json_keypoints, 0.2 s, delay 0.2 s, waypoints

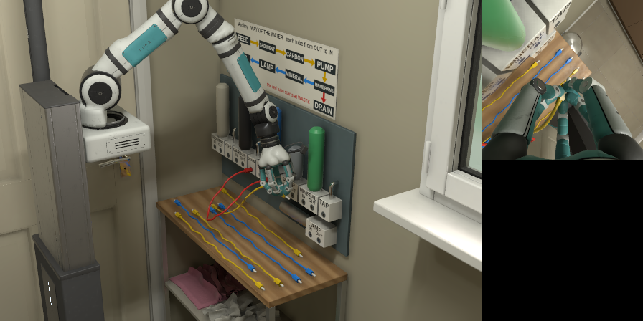R 529 -267 1066, 6 -34 -94, -99 10 -10, 10, tips 0 -9 141, 15 -6 145, 7 9 142, -11 15 143, -13 -8 144. Base. Camera -578 -1834 1956, 48 79 -38, 85 -52 -1
{"arm": {"points": [521.8, -226.4, 1178.1, 543.9, -268.7, 1067.0, 514.6, -265.6, 1064.0], "thumb": [0.0, -9.0, 141.1], "index": [15.0, -5.6, 145.0], "middle": [6.7, 9.2, 142.3], "ring": [-10.5, 14.7, 143.1], "little": [-13.4, -7.6, 143.9]}, "base": [0.0, 0.0, 0.000]}

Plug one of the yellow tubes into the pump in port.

{"arm": {"points": [509.8, -219.0, 1275.7, 550.8, -279.0, 1178.5, 514.3, -282.8, 1172.6], "thumb": [0.0, 10.7, 126.2], "index": [-20.8, 7.1, 111.8], "middle": [-13.0, -16.9, 113.3], "ring": [10.7, -15.1, 114.2], "little": [20.3, 7.5, 112.0]}, "base": [0.8, 0.1, 0.000]}
